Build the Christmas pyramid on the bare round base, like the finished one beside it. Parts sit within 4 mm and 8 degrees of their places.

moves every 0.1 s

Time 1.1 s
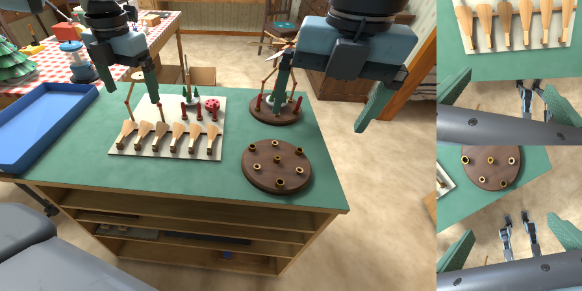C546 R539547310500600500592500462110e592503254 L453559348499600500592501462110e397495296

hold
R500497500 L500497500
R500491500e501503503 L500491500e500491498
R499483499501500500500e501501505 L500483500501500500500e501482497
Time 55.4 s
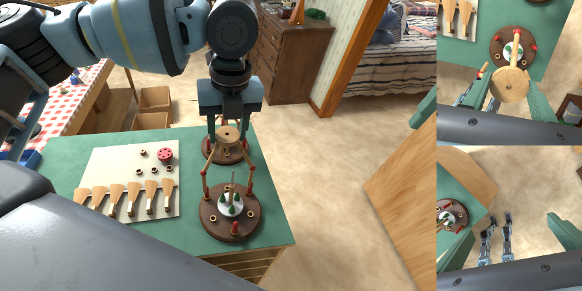C546 R597552307501600500592500461110e626517238 L506575326499600501599501512053e430527327

L512548494
L508538496
L504528498
L501517499
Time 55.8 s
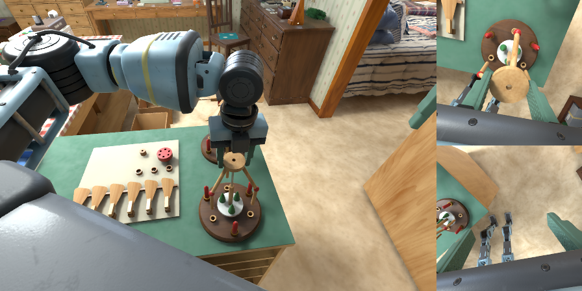C546 R597552307501600500592500461110e626517238 L510592324499600502599501511053e434535329

L500511500
hold
hold
hold
L499501500
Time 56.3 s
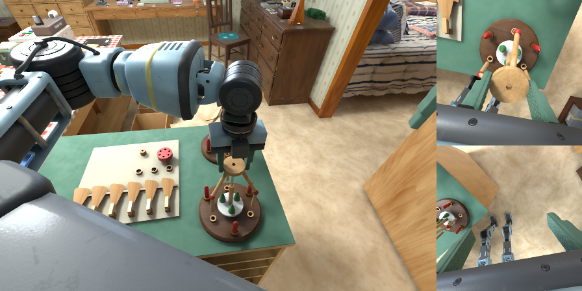C546 R597552307501600500592500461110e626517238 L510595324499600502599501511053e434537329

L499503500
L499504500
L500504500
L500504500500500499500
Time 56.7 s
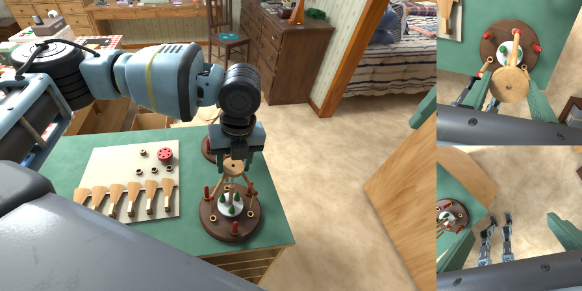C546 R597552307501600500592500461110e626517238 L510596324499600502599501511053e434538329

L500504500
L500504500
L500504499
hold
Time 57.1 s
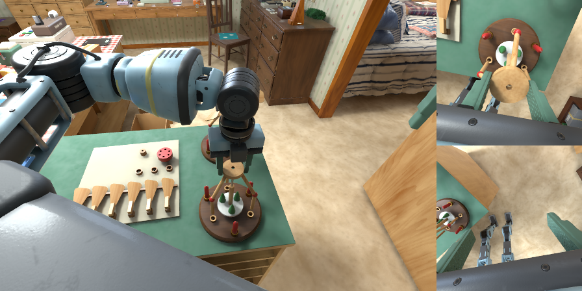C546 R597552307501600500592500461110e626517238 L510598324499600502599500511053e433539329

L500501500
hold
hold
L500504500
L500508500
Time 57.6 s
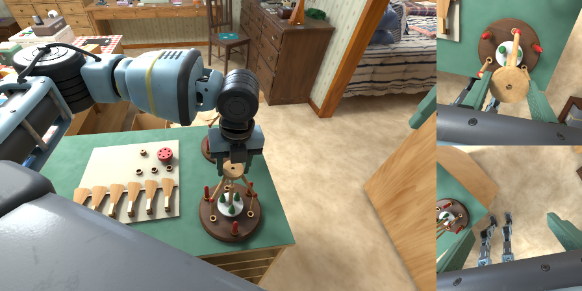C546 R597552307501600500592500461110e626517238 L510599324500600502599500511053e433539329

L500511500500501501500
L500512500
L500511500500500500500
L500510500
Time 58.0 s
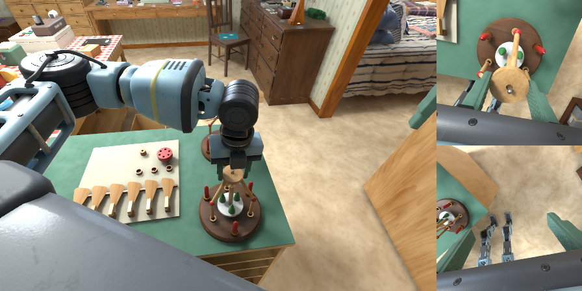C546 R597552307501600500592500461110e626517238 L510604324499600502599501510053e434542329

L500508500
L500507500
L500506500
L500506500
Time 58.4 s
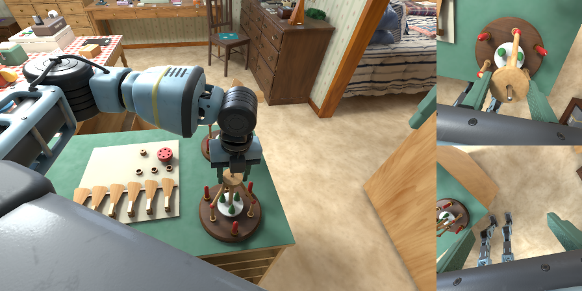C546 R597552307501600500592500461110e626517238 L510607324499600502599501510053e434544329

L500505500
L500504500
hold
hold
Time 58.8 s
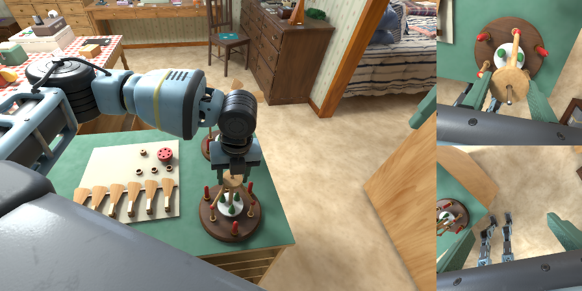C546 R597552307501600500592500461110e626517238 L510608324499600502599501511053e434544329

L499501500500500500513
hold
hold
hold
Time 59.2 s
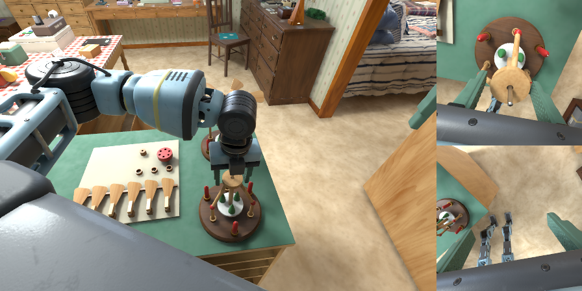C546 R597552307501600500592500461110e626517238 L510609324499600501599501511066e434545329

L500496500
L500490500
L500480500
L501469500
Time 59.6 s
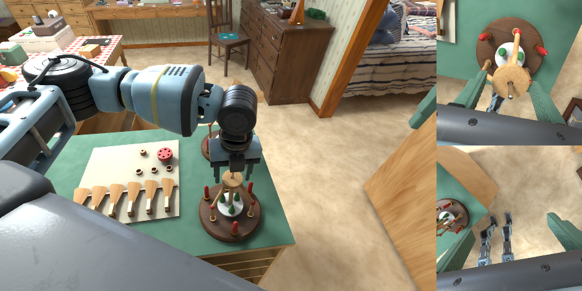C546 R597552307501600500592500461110e626517238 L510604324499600501599501511066e434543329

L494465506e492480499
L482470516e480482497
L470481526e470491495
L463494532500499500500e465499493
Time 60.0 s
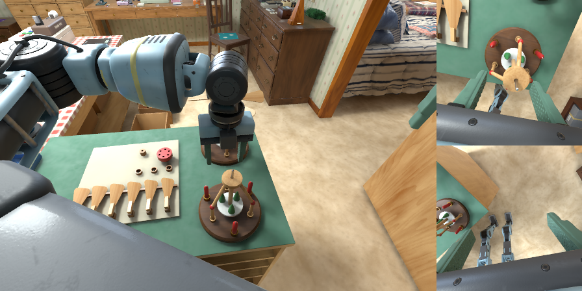C546 R597552307500600500592500461110e626517238 L503592330499600502599501511066e426536328

L461504534e465504492
L461508535e468505491
L461509535500499500520e471505491
L461509535
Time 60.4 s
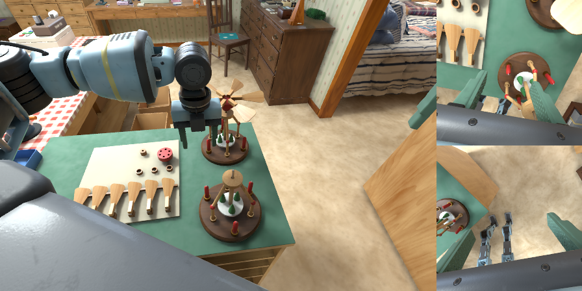C546 R598552307501600500592500461110e626517238 L486595345500600501599500512067e412538324

L461509534
L461507534
L461511533500499500500
L462516533
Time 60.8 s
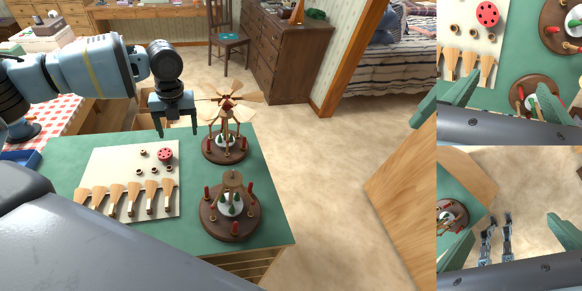C546 R597552307501600500592500461110e626517238 L469598360500600501599500513086e403541320

L467524529e492507496
L473534524e497509498
L478542519e500514500
L481546516500499500500e503517501
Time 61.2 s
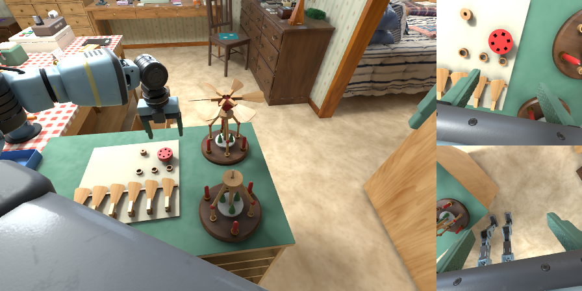C546 R598552307501600500592500461110e626517238 L457612371500600500599500513086e401545319

L484547514
L486542513
L489537510
L493528506
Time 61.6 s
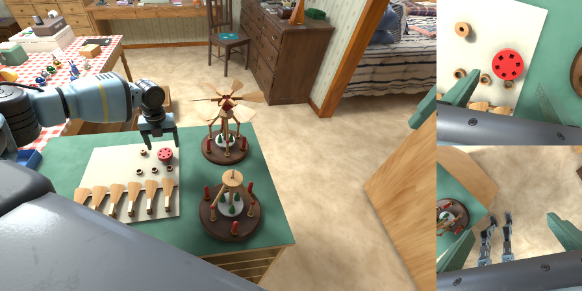C546 R598553307501600500592500461110e626517238 L451631376500600500599500514086e404553320

L496518503
L498511502
L500507501
hold
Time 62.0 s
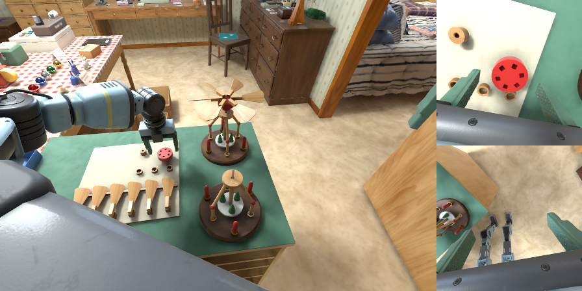C546 R598552307501600500592500461110e626517238 L450636377500600500599500514086e405556320

hold
hold
L499504501
L499509502
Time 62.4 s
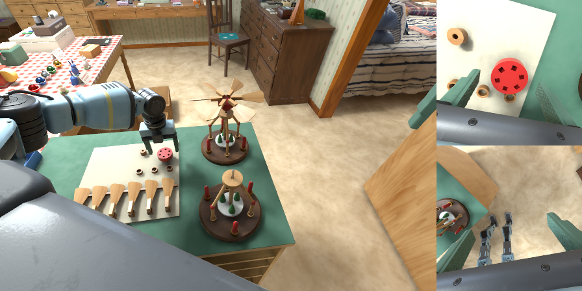C546 R598552307501600500592500461110e626517238 L450638378500600500599500514086e405557320

L500512501
L500512501
L500509500
L500506500
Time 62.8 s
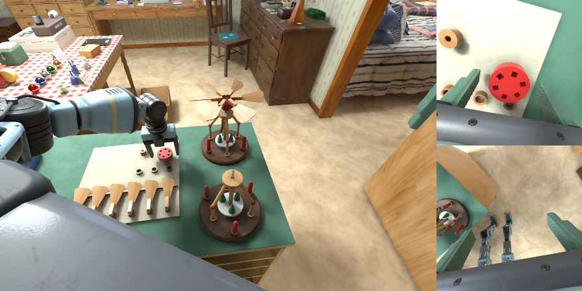C546 R598553307501600500592500461110e626517238 L450642378500600500599500514086e407559320

L500503500
hold
hold
L500500500500500500460
L500500500500500500460
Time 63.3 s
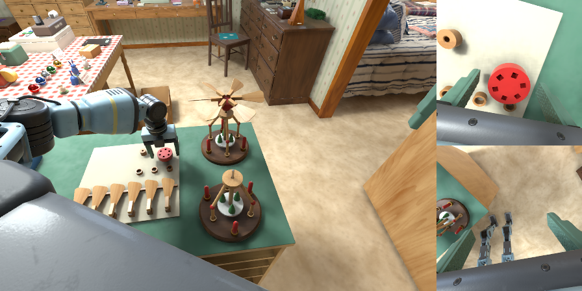C546 R598553307501600500592500461110e626517238 L450643378500600500599500514079e407559320

L500500500500500500460
L500500500500500500460
L500500500500500500460
L500500500500500500490
L500500500500500500490
L500501500500500500490
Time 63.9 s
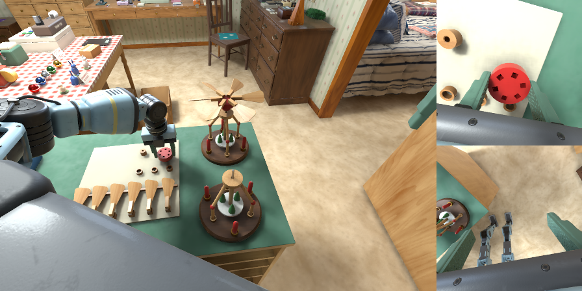C546 R598553307501600500592500461110e626517238 L450643378500600500599500514056e407559321

hold
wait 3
L500494500
L500487500
L501478500500500500500e495486501
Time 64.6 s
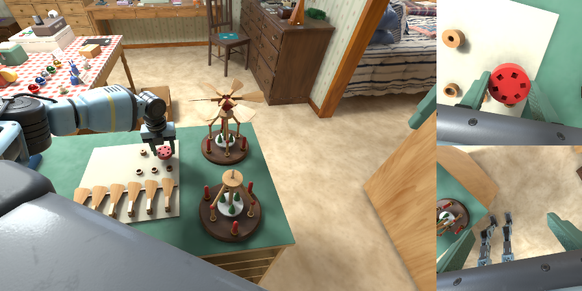C546 R598552307501600500592500461110e626517238 L450639378500600500599500514056e406558320

L502472497
L506462494500501500500
L511454491500502500500
L514451488499503500500
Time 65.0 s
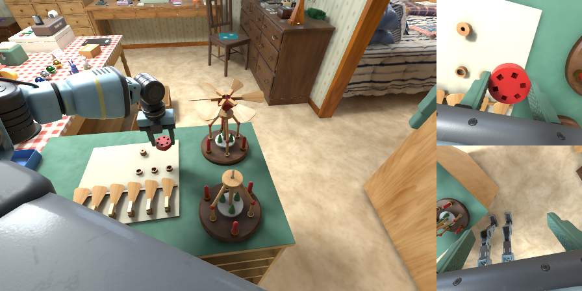C546 R597552307501600500592500461110e626517238 L453622375500600501599500512056e402551320

L517451485499503500500
L519453483500504500500e498480500
L521455482500504500500e501480501
L527463477499505500500e505484503
